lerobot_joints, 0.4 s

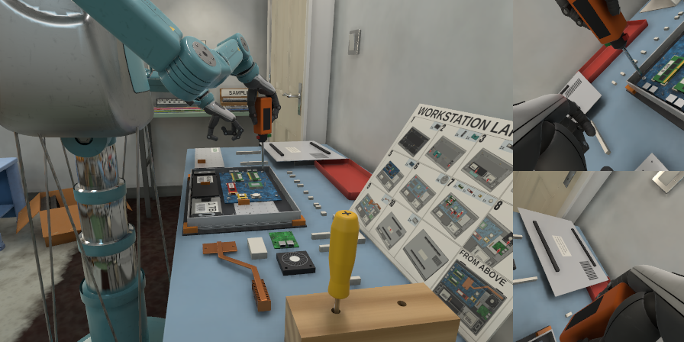R joints 46 -1 -67 86 15 -75 43, 451 110 186, 3 1 -100, 88 47 3, 36, tips 16 19 124, 20 70 125, 5 71 125. L joints -9 41 -25 122 8 -60 39, 346 246 89, 0 -1 -100, -100 8 0, 28, tips 16 -17 107, 16 -77 107, 6 -44 74. Torso joints 465. Base. Camera 267 -908 348, 15 94 -30, 99 -16 0
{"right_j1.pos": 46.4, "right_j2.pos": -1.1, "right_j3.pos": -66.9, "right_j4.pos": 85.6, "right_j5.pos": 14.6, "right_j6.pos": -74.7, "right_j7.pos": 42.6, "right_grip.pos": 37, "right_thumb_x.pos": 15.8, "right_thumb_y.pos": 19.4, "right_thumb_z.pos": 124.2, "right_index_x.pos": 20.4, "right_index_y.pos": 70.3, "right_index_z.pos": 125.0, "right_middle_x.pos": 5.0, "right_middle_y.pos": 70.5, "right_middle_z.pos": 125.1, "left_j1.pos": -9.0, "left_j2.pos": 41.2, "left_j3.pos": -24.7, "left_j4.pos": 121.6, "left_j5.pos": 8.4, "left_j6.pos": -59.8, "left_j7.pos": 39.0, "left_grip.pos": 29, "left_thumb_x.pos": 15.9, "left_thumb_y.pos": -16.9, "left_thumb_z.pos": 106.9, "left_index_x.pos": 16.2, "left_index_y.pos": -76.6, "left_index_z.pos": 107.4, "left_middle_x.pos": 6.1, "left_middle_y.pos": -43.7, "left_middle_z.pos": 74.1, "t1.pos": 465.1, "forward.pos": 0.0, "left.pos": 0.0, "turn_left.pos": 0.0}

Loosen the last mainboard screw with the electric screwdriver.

{"right_j1.pos": 45.8, "right_j2.pos": -1.2, "right_j3.pos": -67.0, "right_j4.pos": 84.2, "right_j5.pos": 14.5, "right_j6.pos": -73.4, "right_j7.pos": 42.5, "right_grip.pos": 22, "right_thumb_x.pos": 17.9, "right_thumb_y.pos": 48.7, "right_thumb_z.pos": 116.1, "right_index_x.pos": 19.3, "right_index_y.pos": 50.5, "right_index_z.pos": 119.2, "right_middle_x.pos": 5.0, "right_middle_y.pos": 61.1, "right_middle_z.pos": 122.1, "left_j1.pos": -9.1, "left_j2.pos": 41.2, "left_j3.pos": -24.7, "left_j4.pos": 121.6, "left_j5.pos": 8.3, "left_j6.pos": -59.8, "left_j7.pos": 39.0, "left_grip.pos": 29, "left_thumb_x.pos": 15.8, "left_thumb_y.pos": -16.9, "left_thumb_z.pos": 107.1, "left_index_x.pos": 16.2, "left_index_y.pos": -76.4, "left_index_z.pos": 107.9, "left_middle_x.pos": 6.1, "left_middle_y.pos": -43.7, "left_middle_z.pos": 74.2, "t1.pos": 465.2, "forward.pos": 0.1, "left.pos": 0.2, "turn_left.pos": 0.0}
